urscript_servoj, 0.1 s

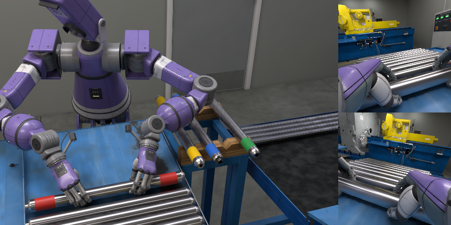R joints 94 27 -74 82 57 -40 50, 643 37 951, 4 48 -88, 95 26 19, 28, tips 14 23 124, 21 68 125, 4 65 125, -13 62 121. L joints 93 60 -80 110 31 -44 95, 602 183 954, 30 -43 -85, -94 -27 -19, 29, tips 13 -23 124, 21 -68 125, 3 -65 125, -12 -61 122. Torso joints 431. Base. Camera 1632 252 1843, -86 4 -50, 3 100 2
servoj([1.6486, 0.4655, -1.2994, 1.4305, 0.9926, -0.6923, 0.8666]) # right
rq_move(180) # right
set_thumb([0.014, 0.023, 0.124]) # right
set_index([0.021, 0.068, 0.125]) # right
set_middle([0.004, 0.065, 0.125]) # right
set_ring([-0.013, 0.062, 0.121]) # right
servoj([1.6146, 1.0540, -1.3887, 1.9205, 0.5369, -0.7709, 1.6495]) # left
rq_move(178) # left
set_thumb([0.013, -0.023, 0.124]) # left
set_index([0.021, -0.068, 0.125]) # left
set_middle([0.003, -0.065, 0.125]) # left
set_ring([-0.012, -0.061, 0.122]) # left
set_torso([0.431])
set_base([0.000, 0.000, 0.0000])

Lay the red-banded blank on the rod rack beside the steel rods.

servoj([1.6395, 0.4729, -1.2974, 1.4404, 0.9824, -0.6885, 0.8690]) # right
rq_move(219) # right
set_thumb([0.018, 0.061, 0.110]) # right
set_index([0.020, 0.047, 0.117]) # right
set_middle([0.004, 0.057, 0.121]) # right
set_ring([-0.012, 0.059, 0.120]) # right
servoj([1.6013, 1.0615, -1.3892, 1.9263, 0.5218, -0.7634, 1.6560]) # left
rq_move(219) # left
set_thumb([0.019, -0.062, 0.109]) # left
set_index([0.020, -0.046, 0.117]) # left
set_middle([0.004, -0.057, 0.121]) # left
set_ring([-0.012, -0.059, 0.121]) # left
set_base([0.000, 0.000, -0.0001])
